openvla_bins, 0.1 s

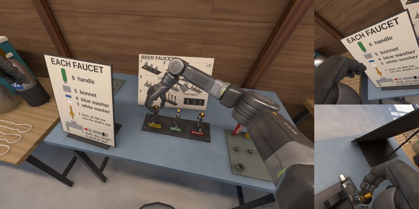R -3 17 667, 1 70 71, -96 21 -20, 30, tips 15 24 125, 24 69 125, 6 69 126, -10 40 62, -21 40 57. L -323 -20 294, 0 70 71, 16 70 -69, 96, tips 15 12 123, 21 -106 124, 4 -106 125, -13 -107 122, -28 -104 102. Base. Head -9 45. Camera 619, 0 -70 -71

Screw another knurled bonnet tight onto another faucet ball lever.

128 128 128 128 104 104 72 128 130 128 128 127 128 128 126 128 128 128 130 128 128 129 128 128 128 128 128 128 255 128 128 128 128 128 128 128 128 128 128 128 128 128 128 128 128 128 128 128 128
